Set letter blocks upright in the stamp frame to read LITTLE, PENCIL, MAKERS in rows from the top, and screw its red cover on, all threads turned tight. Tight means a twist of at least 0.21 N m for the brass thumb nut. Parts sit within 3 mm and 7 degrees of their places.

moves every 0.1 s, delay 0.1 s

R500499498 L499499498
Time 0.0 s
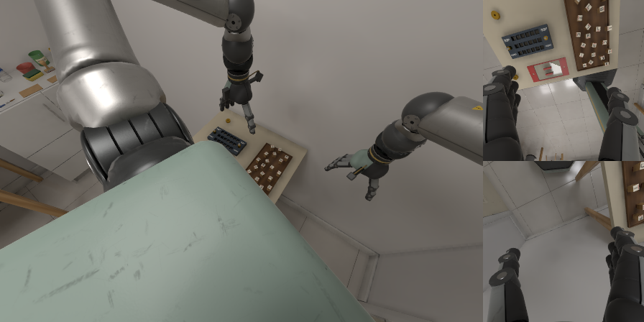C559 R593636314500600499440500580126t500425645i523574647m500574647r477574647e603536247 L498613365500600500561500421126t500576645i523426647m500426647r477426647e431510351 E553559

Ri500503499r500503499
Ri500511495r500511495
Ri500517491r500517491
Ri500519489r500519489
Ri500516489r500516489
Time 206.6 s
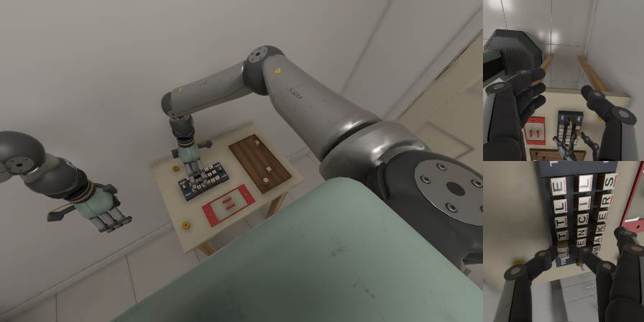C556 R450660346498597475552479417011t500484644i523578645m500513646r477589640e515553346 L404637295500600500447500585051t500535645i523466647m500466647r477466647e369536237 E469556

R502501500
R502500502
R502500502
R501500501502500500500
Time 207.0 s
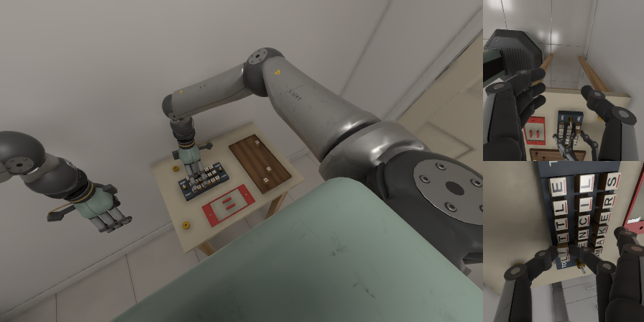C555 R450661346498597475551479417011t500484644i523578645m500513646r477589640e515554346 L404637295500600500447500585051t500535645i523466647m500466647r477466647e369536237 E469556

R501500498507500499500
R501500495513500497500
R500500494514500497500
R500500494512500498500
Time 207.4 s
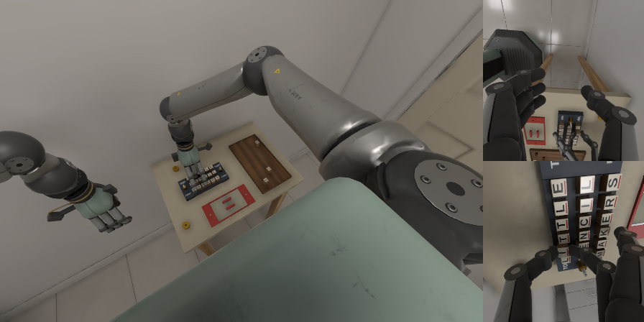C555 R450662345500599485551487415010t500485644i523578645m500513646r477589640e514553346 L404637295500600500447500585051t500535645i523466647m500466647r477466647e369536237 E469556

R501501496507500498500
R501502498
hold
hold
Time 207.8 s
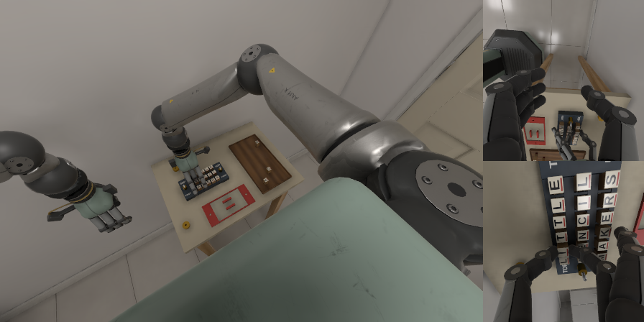C555 R450663344503600496551495414010t500485644i523578645m500513646r477589640e511552345 L404637295500600500447500585051t500535645i523466647m500466647r477466647e369536237 E469556

hold
R501500499t500506498m500491497
Rt500499500m500499500
Rm500501500
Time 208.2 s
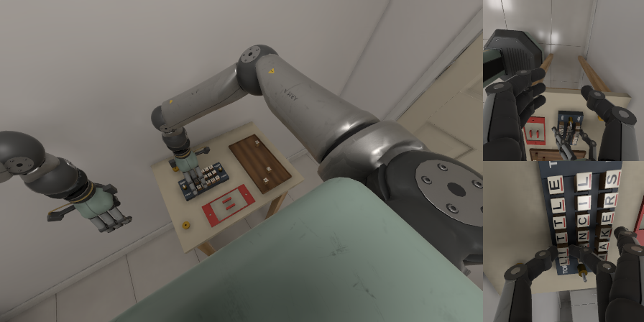C555 R450663344503600496551495414011t500484644i523578645m500513646r477589640e511552345 L404637295500600500447500585051t500535645i523466647m500466647r477466647e369536237 E469556

hold
Rt500500499m500501500
Rt500499500m500502500
Rt500498500m500503500
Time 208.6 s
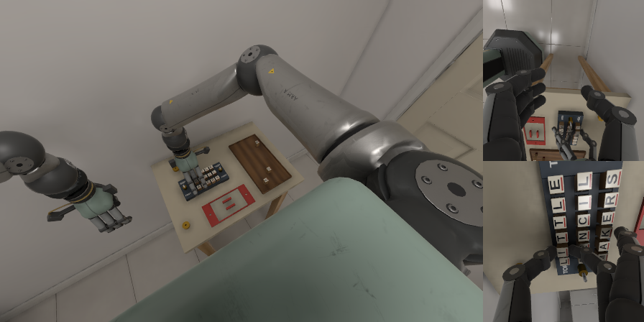C556 R450663344503600496551495414014t500482644i523578645m500514646r477589640e511552345 L404637295500600500447500585051t500535645i523466647m500466647r477466647e369536237 E469556

Rm500504500
hold
Rm500505501
Rt500501499
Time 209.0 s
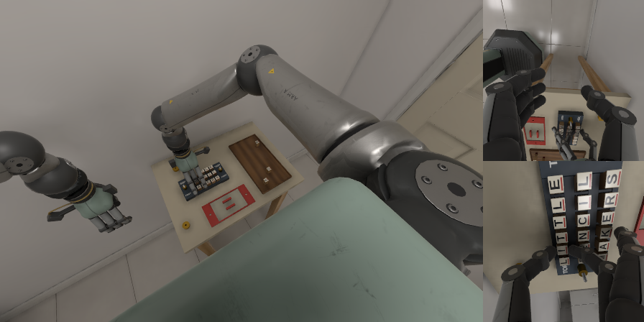C555 R450663344503600496551495414016t500480645i523578645m500514645r477589640e511552345 L404637295500600500447500585051t500535645i523466647m500466647r477466647e369536237 E469556

Rt500501500
Rt500501500m500505502
Rm500506502
hold
R502494499 L507499501
R502485499m500506502 L517499503
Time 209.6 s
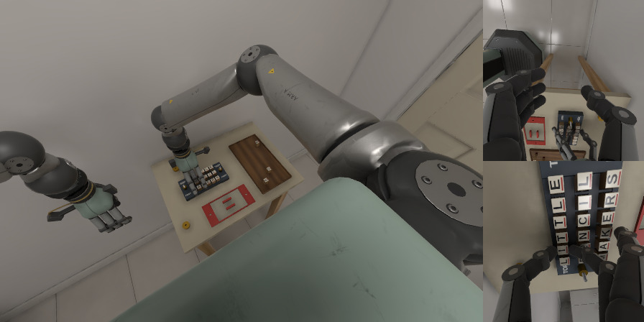C556 R450663344503600496551495414016t500481644i523578645m500515645r477589640e511552345 L404637295500600500447500585051t500535645i523466647m500466647r477466647e369536237 E469556

R507478502 L532499506
R517475506t500499500i500511494m500499500r500506496 L547499510
R533474510501500501500i500517490r500507495 L557499513e526497543
R548474516i500517489e546477514 L561498514e533489546
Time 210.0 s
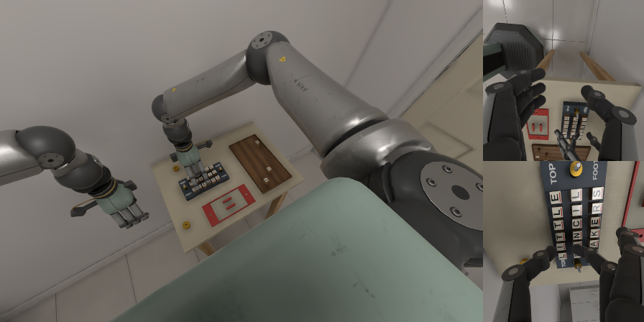C555 R453655345503600496551495414021t500481644i523580645m500520647r477590639e516547347 L416637298500600500447500585051t500535645i523466647m500466647r477466647e374537246 E469556

R558473519501499501500t500499501i500513491r500506495e554476512 L560498514e536492544
R561473520i500510493r500505496e559478508 L559499513e537499541
R561474519501500500500 L558500512
R558474518i500503497r500504497 L557499513
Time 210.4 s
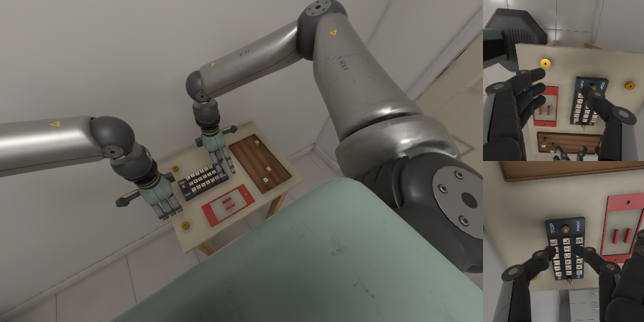C556 R479642354501600498552498414021t500480645i523601631m500519647r477597634e539536352 L444636305500600500447500585051t500535645i523466647m500466647r477466647e388533265 E469556

R559480519501500500500i500502498r500504496 L558505513
R560490519i500503497r500504496 L558517512
R560497519501499500500e551500489 L558524513
R558499519e548500486 L556526513
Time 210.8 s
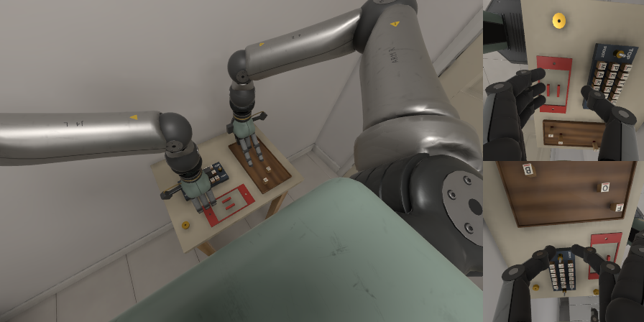C556 R501635362500600499552499414021t500480645i523600632m500519647r477599633e567532350 L467640310500600500447500585051t500535645i523466647m500466647r477466647e407538281 E469556

R548499515 L548526510
R534499509501500499500i500504496 L533527505
R518499505 L517523502
R506499501i500503498 L505518500
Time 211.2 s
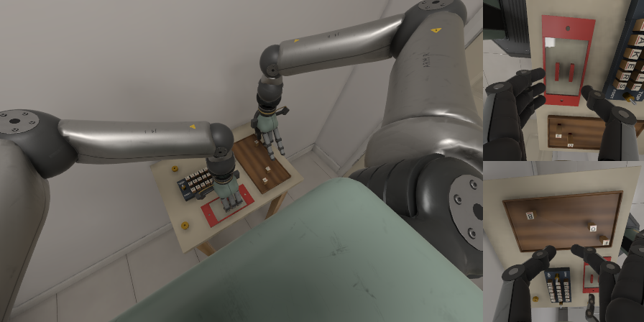C556 R521636368499600500552500415021t500480645i523600632m500519647r477599633e583533344 L487652315500600499447500585051t500535645i523466647m500466647r477466647e426548288 E469556

L499513499
L499511499
L500508499
L500505499
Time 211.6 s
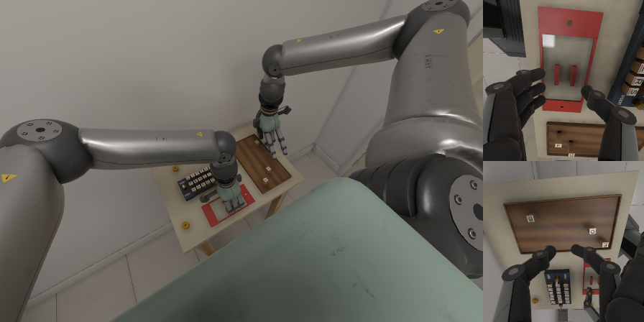C556 R524636369500600500552500415021t500480645i523602630m500519647r477599633e586533344 L489659316500600500447500585051t500535645i523466647m500466647r477466647e429553289 E469556

L500503498
hold
hold
hold
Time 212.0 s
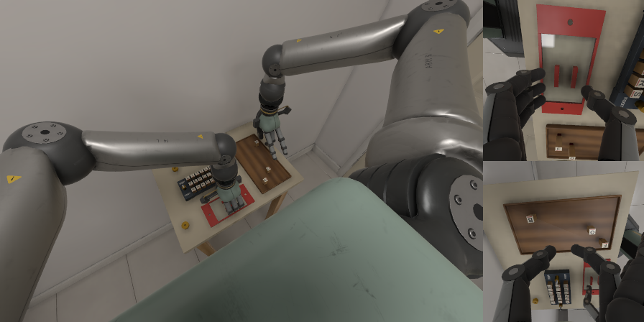C556 R523636369500600500552500415021t500480645i523602629m500519647r477599633e585534344 L489660316500600500447500585051t500535645i523466647m500466647r477466647e429554289 E469556

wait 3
R499499498 L499499499
R498499498
hold
hold
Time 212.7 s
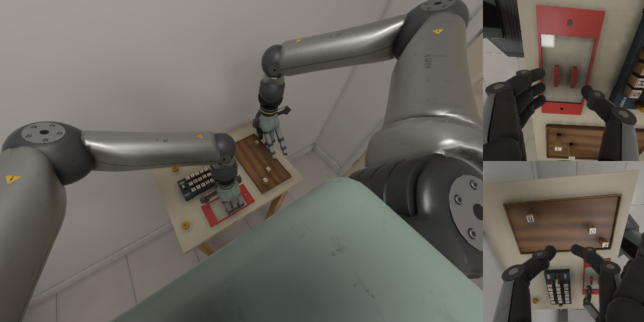C556 R523636369500600500552500415021t500480645i523602629m500519647r477599633e585533344 L488660316500600500447500585051t500535645i523466647m500466647r477466647e429554289 E469556

hold
L498504498
L496510498500500501500
L496514498
L498513498
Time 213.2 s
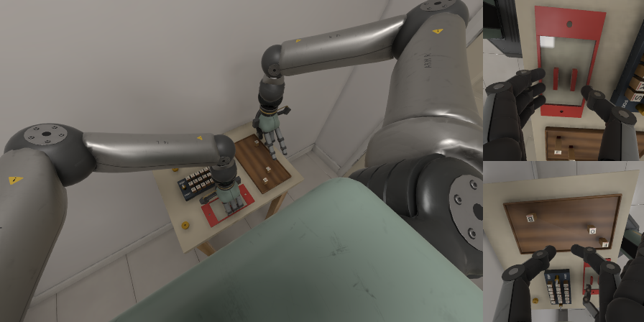C556 R523636369500600500552500415021t500480645i523602629m500519647r477599633e585533344 L488663315499600500447500585051t500535645i523466647m500466647r477466647e429555289 E469556

L500510499
L500506499
L500503499
hold
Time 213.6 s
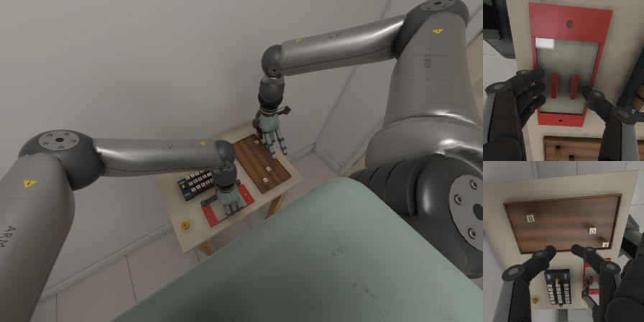C556 R523636369500600500552500415021t500480645i523602629m500519647r477599633e585533344 L487667315499600500447500585051t500535645i523466647m500466647r477466647e430559289 E469556

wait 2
Lt500496500i500503500m500503500r500503500
Lt500495500i500505500m500505500r500505500
Lt500495500
Lt500495500i500505500m500505500r500505500
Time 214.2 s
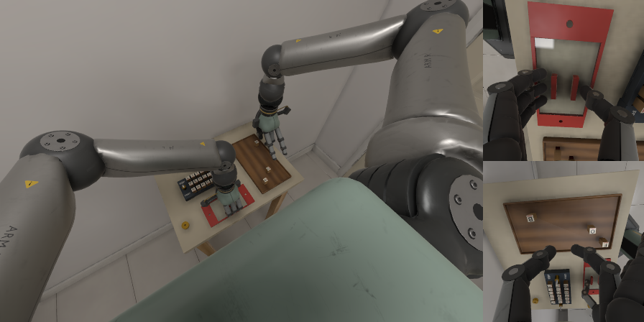C556 R523636369500600500552500415021t500480645i523602629m500519647r477599633e585533344 L487668315499600500447500585047t500533645i523468647m500468647r477468647e430559289 E469556

Lt500495500i500505500m500505500r500505500
Lt500495500i500505500m500505500r500505500
Lt500499500i500505500m500505500r500505500
Li500505500m500501500r500505500
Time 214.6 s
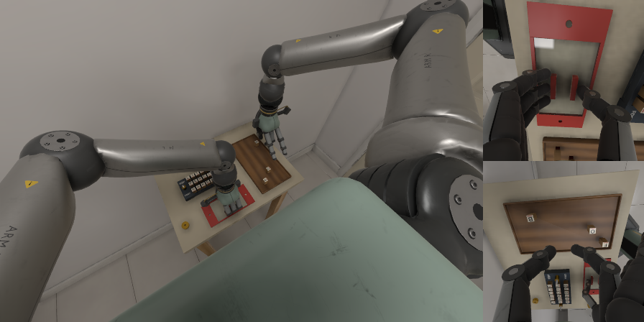C556 R523636369500600500552500415021t500480645i523602629m500519647r477599633e585533344 L487668315499600500447500585037t500528645i523474647m500473647r477474647e430559289 E469556

Lt500498500i500501500r500501500
Lt500489497i500503499m500504499r500503499
Lt500481494i500507498m500509498r500506498
Lt500476492i500511497m500512497r500510497
L500496498t500478492r500511497
L499490498i500512496m500513496
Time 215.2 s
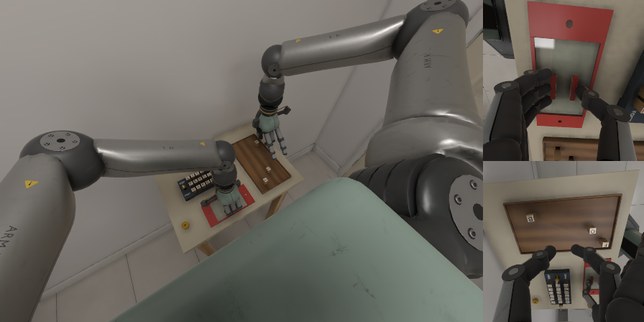C556 R523636369500600500552500415021t500480645i523602629m500519647r477599633e585533344 L487668315499600500447500585033t500526645i523475647m500475647r477476647e430559289 E469556

L499483499
L500478499
L500475499
L500474499
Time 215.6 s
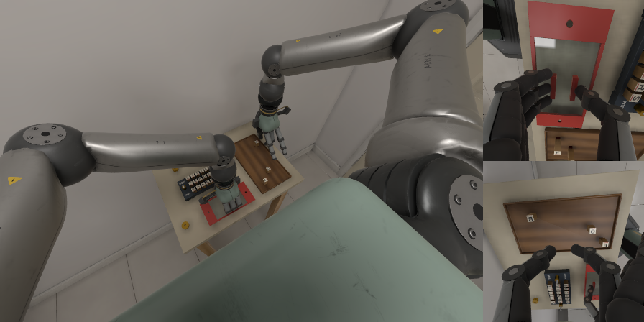C556 R523636369500600500552500415021t500480645i523602629m500519647r477599633e585533344 L487662315499600500447500585033t500526645i523475646m500475647r477476647e429555289 E469556

L496477501
L491482507
L482489515
L473495524
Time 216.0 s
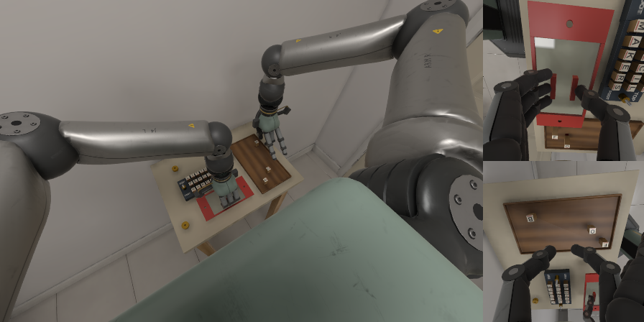C556 R523636369500600500552500415021t500480645i523602629m500519647r477599633e585533344 L485652318499600500448500585033t500526645i523475646m500475647r477476647e426549289 E469556

L467499529
L467499530500501500500
L466499530
L466499530
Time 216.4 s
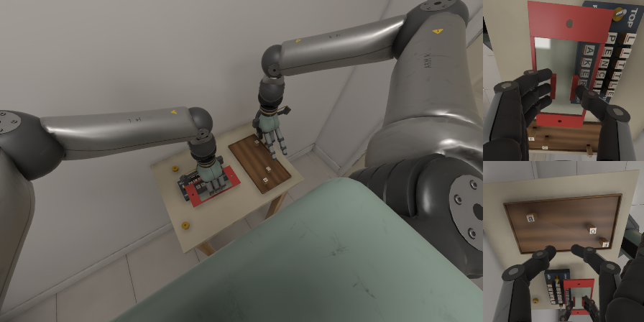C556 R523636369500600500552500415021t500480645i523602629m500519647r477599633e585533344 L471651331499600499448500585033t500526645i523475646m500475647r477476647e422547287 E469556

L471500525
L480502517
L489503508
hold
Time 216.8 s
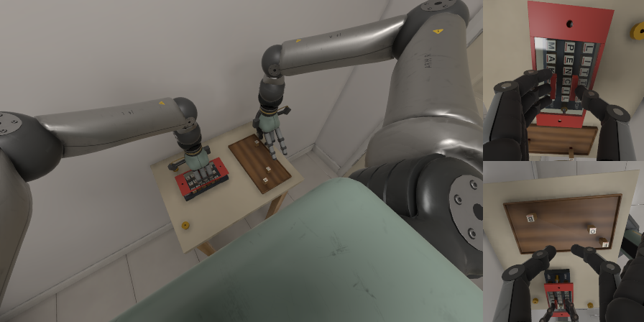C556 R523636369500600500552500415021t500480645i523602629m500519647r477599633e585533344 L460652341499600499448500585033t500526645i523475646m500475647r477476647e421548287 E469556

hold
hold
hold
L499501500500499500500
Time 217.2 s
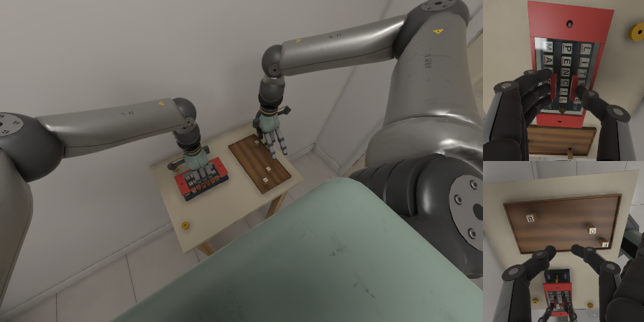C556 R523636369500600500552500415021t500480645i523602629m500519647r477599633e585533344 L460653341499600500448500585033t500526645i523475646m500475647r477476647e421548287 E469556

L499503501500498500500
L499503500
L500502499
L500501498
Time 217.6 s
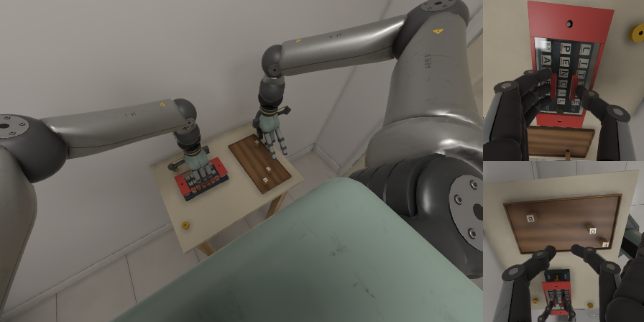C556 R523636369500600500552500415021t500480645i523602629m500519647r477599633e585533344 L459654342499600499447500585033t500526645i523475646m500475647r477476647e421549287 E469556

L500501498
L499502498
L500502498
hold
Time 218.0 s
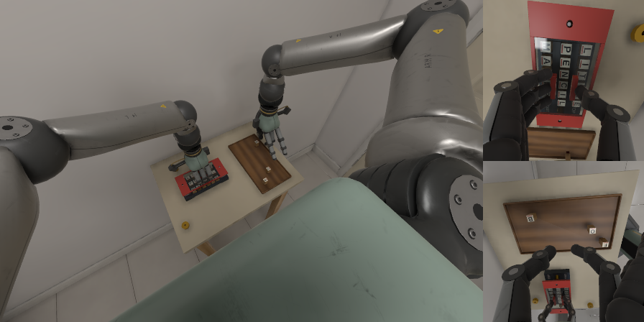C556 R523636369500600500552500415021t500480645i523602629m500519647r477599633e585533344 L459655341499600499447500585033t500526645i523475646m500475647r477476647e422550287 E469556

L500499499
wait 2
L499502498
L499505498
L499505498
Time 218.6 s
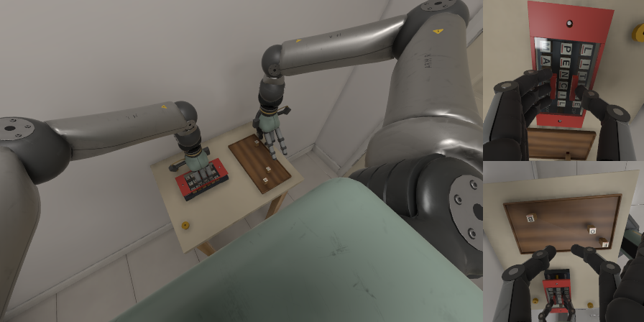C556 R523636369500600500552500415021t500480645i523602629m500519647r477599633e585533344 L459656341499600499447500585033t500526645i523475646m500475647r477476647e422551287 E469556

L500504499
L500503499
L500502498
hold
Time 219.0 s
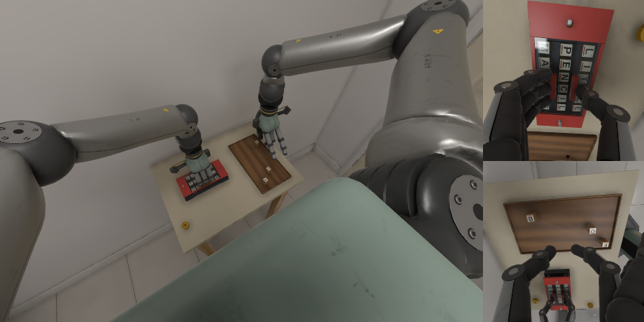C556 R523636369500600500552500415021t500480645i523602629m500519647r477599633e585533344 L459658342499600499447500585033t500526645i523475646m500475647r477476647e422552287 E469556

hold
Lt500489497i500506499m500506499r500506499
Lt500501500i500501500m500501500r500501500
Li500499500m500499500r500499500
L499500499500499500500
Lt500500499i500499500m500499500r500498500
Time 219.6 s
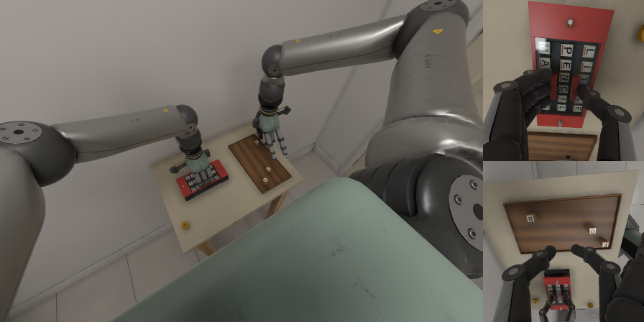C556 R523636369500600500552500415021t500480645i523602629m500519647r477599633e585533344 L459659342499600499447500584036t500528645i523474647m500474647r477475647e422552287 E469556

L500499498500501500500i500499500m500499500
L500495498500501500500t500504500i500495500m500495500r500494500
L500489498t500509500i500491500m500491500r500490500
L499481499m500493500r500492500
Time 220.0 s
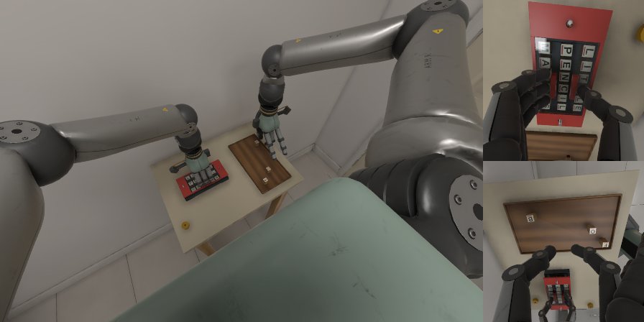C556 R523636369500600500552500415021t500480645i523602629m500519647r477599633e585533344 L459658341499600499447500585039t500529644i523473647m500472647r477473647e422552287 E469556

L499477499t500506500
L500483499t500502500i500498500
hold
hold
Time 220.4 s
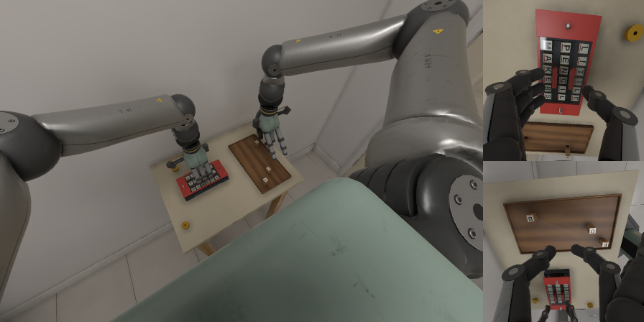C556 R523636369500600500552500415021t500480645i523602629m500519647r477599633e585533344 L459651342499600499447500585053t500536645i523465647m500466647r477465647e421547287 E469556

hold
L500499498t500502501i500496501m500498500r500496501
Lt500512503i500484501m500488502r500484501
Lt500526504i500455496m500474503r500455496
Lt500531501i500450491m500468500r500450491
